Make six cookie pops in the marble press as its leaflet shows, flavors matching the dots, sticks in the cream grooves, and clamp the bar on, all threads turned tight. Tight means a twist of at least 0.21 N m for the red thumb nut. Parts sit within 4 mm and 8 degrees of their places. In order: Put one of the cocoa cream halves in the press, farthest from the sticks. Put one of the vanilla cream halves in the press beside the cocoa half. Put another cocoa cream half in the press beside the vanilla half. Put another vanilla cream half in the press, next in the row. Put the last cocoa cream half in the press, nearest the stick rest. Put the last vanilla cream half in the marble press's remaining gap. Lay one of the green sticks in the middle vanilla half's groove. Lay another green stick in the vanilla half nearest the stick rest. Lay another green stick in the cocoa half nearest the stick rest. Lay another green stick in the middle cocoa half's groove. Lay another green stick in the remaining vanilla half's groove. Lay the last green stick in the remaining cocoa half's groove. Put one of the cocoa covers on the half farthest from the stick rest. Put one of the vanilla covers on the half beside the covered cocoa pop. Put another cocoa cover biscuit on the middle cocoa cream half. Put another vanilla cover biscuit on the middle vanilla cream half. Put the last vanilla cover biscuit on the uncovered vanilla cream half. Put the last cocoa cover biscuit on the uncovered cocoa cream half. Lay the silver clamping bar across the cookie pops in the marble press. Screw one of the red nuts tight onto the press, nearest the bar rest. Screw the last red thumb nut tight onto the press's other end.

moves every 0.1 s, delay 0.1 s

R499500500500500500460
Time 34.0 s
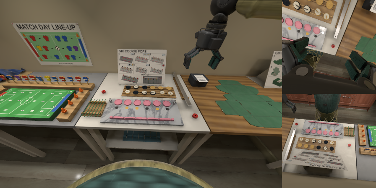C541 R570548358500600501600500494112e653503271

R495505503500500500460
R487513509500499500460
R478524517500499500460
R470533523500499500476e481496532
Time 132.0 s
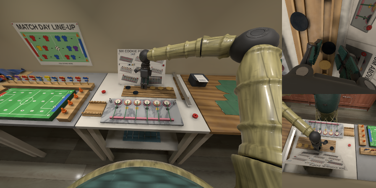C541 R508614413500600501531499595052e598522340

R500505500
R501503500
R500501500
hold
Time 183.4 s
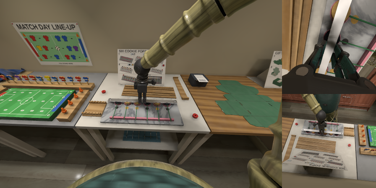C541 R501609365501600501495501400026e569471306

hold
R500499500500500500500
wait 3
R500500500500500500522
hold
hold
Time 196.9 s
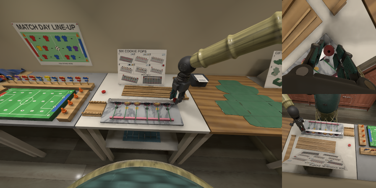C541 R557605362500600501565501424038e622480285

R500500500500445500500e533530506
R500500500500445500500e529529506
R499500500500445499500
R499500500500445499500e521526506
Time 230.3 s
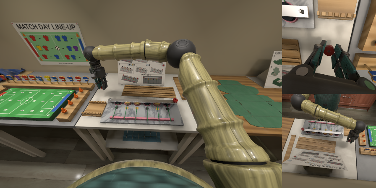C541 R430600391499600502402499522027e544532352

R532500455499459499500e541502501
R528500461499465499500e534502500
R521501470499473499500e525503500
R513501482498483499500
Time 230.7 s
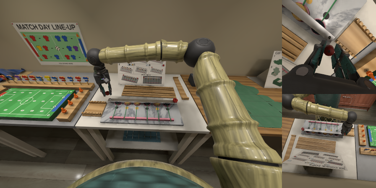C541 R443599373499600502407500462027e561531352

R505501492
R501501498499499500500
hold
hold
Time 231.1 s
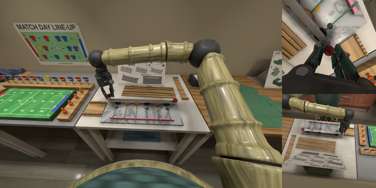C541 R446600368499600501414500449027e566532352

R500501500
R499504501
R499505501
R499505500
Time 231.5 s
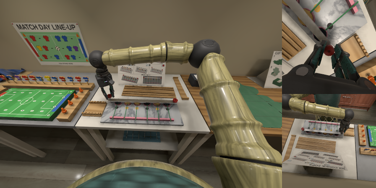C541 R446601368499600501414500449027e565533353

R500505500500499500500
R500505500
R500505500
R500504500
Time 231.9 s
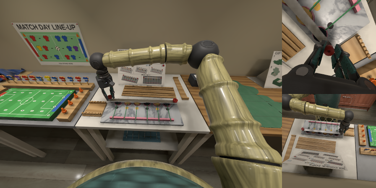C541 R446603368499600501415500448027e565534353

R500504500
R500504500
R500503499
R500502500
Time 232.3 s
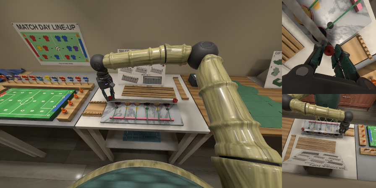C541 R446605368499600501415500448028e565534353

R500503500
hold
hold
R501503500500511500500e500501500
R501503500500523500500
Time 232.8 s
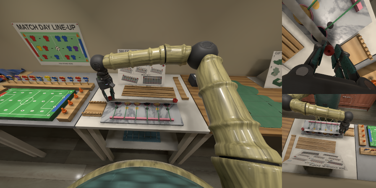C541 R446605368499600501413500450028e565534353

R501502500500536500500e498491497
R501502500500548500500
R501502500500552500500e496483494
R501501500500553499500
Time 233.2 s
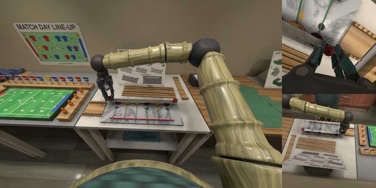C541 R446605368499600501400499497028e564530351

R501501500499553500500e494480492
R501501500500553500500e495482492
R501501500500553499500
R501501500500553499500e492478490
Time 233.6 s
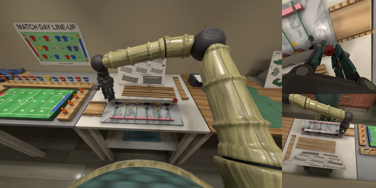C541 R446605368499600501429499570027e563522348

R501501500500553499500
R501501500500553500500e491477488
R501501500500553500500e491478488
R501500501500554499500e488476486
